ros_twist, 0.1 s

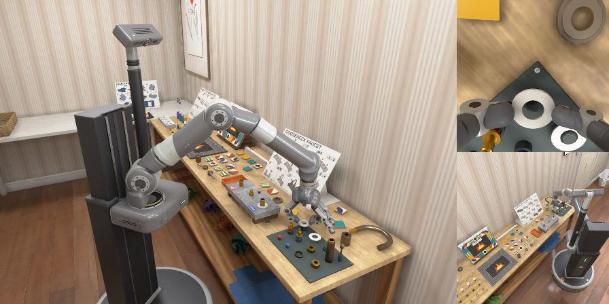R 645 274 37, 1 0 -100, 99 10 1, 37, tips 0 -31 158, 30 114 165, 0 29 160, -30 115 165. Base. Camera 820 -846 822, -39 84 -39, 91 42 -1

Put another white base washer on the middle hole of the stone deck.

twist: {linear: {x: -0.151, y: 0.054, z: 0.147}, angular: {x: 0.01, y: -0.01, z: 0.66}}
gripper: {position: 0.022}
thumb: {thumb_x: 0.000, thumb_y: 0.000, thumb_z: 0.000}
index: {index_x: 0.000, index_y: 0.000, index_z: 0.000}
middle: {middle_x: 0.000, middle_y: 0.000, middle_z: 0.000}
ring: {ring_x: 0.000, ring_y: -0.017, ring_z: 0.016}
cmd_vel: {linear: {x: 0.000, y: 0.000}, angular: {z: 0.00}}
